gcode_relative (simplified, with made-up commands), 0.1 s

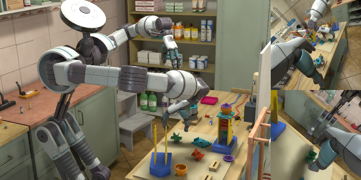R 614 0 947, 0 -1 -100, -99 -12 0, 84, tips 21 5 153, 30 110 155, 5 110 155. L 469 362 1195, 1 0 -100, -72 70 -1, 119, tips 22 14 152, 30 -130 154, 6 -130 154. Camera 1132 -1714 1784, -38 87 -33, 92 38 -4

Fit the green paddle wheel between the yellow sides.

T1 G91 G1 X-0.2 Y0.2 Z-8.6 A0.0 B0.0 C0.0 S67.7
T1 M100 (thumb) 0.1 3.9 0.0
T1 M100 (index) 0.0 -3.6 0.0
T1 M100 (middle) 0.0 -3.5 0.0
